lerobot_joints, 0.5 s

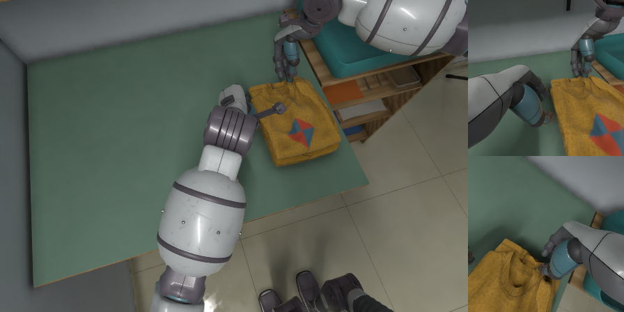R joints 65 32 -69 82 57 -78 48, 699 -102 60, -47 8 -88, 88 1 -47, 20, tips 22 38 153, 30 78 154, 6 78 154. L joints 21 26 -29 114 21 -67 52, 598 56 75, 1 -43 -90, -100 -9 3, 37, tips 21 -29 153, 30 -87 154, 6 -87 155. Torso joints 553. Base. Camera 259 241 721, 35 -15 -93, -34 -94 2
{"right_j1.pos": 65.0, "right_j2.pos": 31.6, "right_j3.pos": -68.5, "right_j4.pos": 82.2, "right_j5.pos": 56.7, "right_j6.pos": -78.1, "right_j7.pos": 48.2, "right_grip.pos": 17, "right_thumb_x.pos": 21.6, "right_thumb_y.pos": 38.0, "right_thumb_z.pos": 153.5, "right_index_x.pos": 30.0, "right_index_y.pos": 78.3, "right_index_z.pos": 154.3, "right_middle_x.pos": 5.8, "right_middle_y.pos": 77.9, "right_middle_z.pos": 154.4, "left_j1.pos": 20.9, "left_j2.pos": 26.4, "left_j3.pos": -29.2, "left_j4.pos": 114.3, "left_j5.pos": 20.5, "left_j6.pos": -66.5, "left_j7.pos": 52.3, "left_grip.pos": 31, "left_thumb_x.pos": 21.4, "left_thumb_y.pos": -29.2, "left_thumb_z.pos": 153.0, "left_index_x.pos": 29.9, "left_index_y.pos": -86.8, "left_index_z.pos": 154.3, "left_middle_x.pos": 5.6, "left_middle_y.pos": -87.1, "left_middle_z.pos": 154.9, "t1.pos": 552.8, "forward.pos": 0.0, "left.pos": 0.0, "turn_left.pos": 0.0}

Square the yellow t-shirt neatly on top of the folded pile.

{"right_j1.pos": 65.7, "right_j2.pos": 31.4, "right_j3.pos": -69.3, "right_j4.pos": 81.2, "right_j5.pos": 57.4, "right_j6.pos": -77.6, "right_j7.pos": 47.9, "right_grip.pos": 15, "right_thumb_x.pos": 21.4, "right_thumb_y.pos": 38.7, "right_thumb_z.pos": 153.2, "right_index_x.pos": 30.0, "right_index_y.pos": 77.0, "right_index_z.pos": 154.4, "right_middle_x.pos": 5.8, "right_middle_y.pos": 77.1, "right_middle_z.pos": 154.7, "left_j1.pos": 20.7, "left_j2.pos": 26.4, "left_j3.pos": -29.3, "left_j4.pos": 114.0, "left_j5.pos": 20.6, "left_j6.pos": -66.3, "left_j7.pos": 52.3, "left_grip.pos": 32, "left_thumb_x.pos": 21.5, "left_thumb_y.pos": -28.9, "left_thumb_z.pos": 153.0, "left_index_x.pos": 29.9, "left_index_y.pos": -87.1, "left_index_z.pos": 154.3, "left_middle_x.pos": 5.6, "left_middle_y.pos": -87.1, "left_middle_z.pos": 155.1, "t1.pos": 554.0, "forward.pos": 0.1, "left.pos": -0.1, "turn_left.pos": 0.0}
